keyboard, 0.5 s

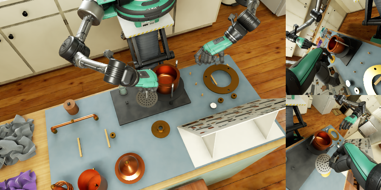R -31 686 439, 0 100 -1, 87 1 48, 4, tips 15 34 124, 15 60 126, 7 45 62, -10 43 56, -22 42 51. L 229 721 574, -6 95 -32, 100 7 2, 36, tips 15 -12 111, 15 -82 112, 6 -44 75, -10 -40 66, -22 -39 59. Base. Camera 929, -6 85 52, 100 7 0

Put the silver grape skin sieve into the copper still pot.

R> d60 r30 w85 q12 x4
